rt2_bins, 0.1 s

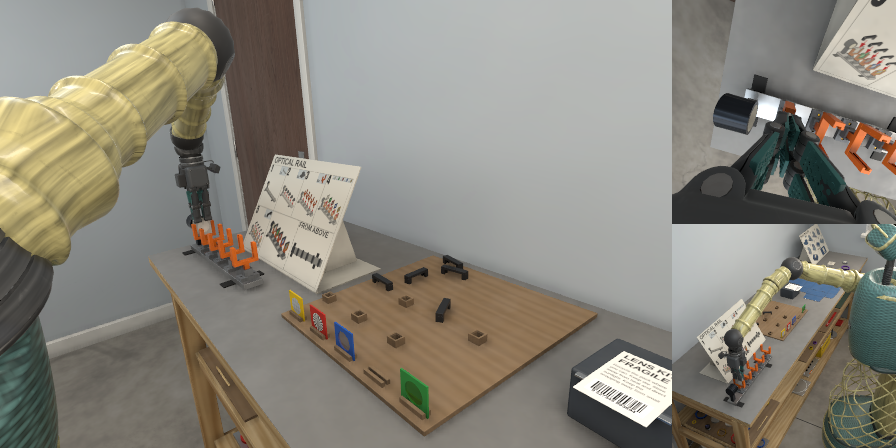R 783 323 983, 1 1 -100, -41 -91 -2, 2. Base. Camera -7 -617 1284, 81 50 -30, 50 -86 -8

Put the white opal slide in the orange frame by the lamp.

0 128 128 128 128 128 128 218 128 128 128
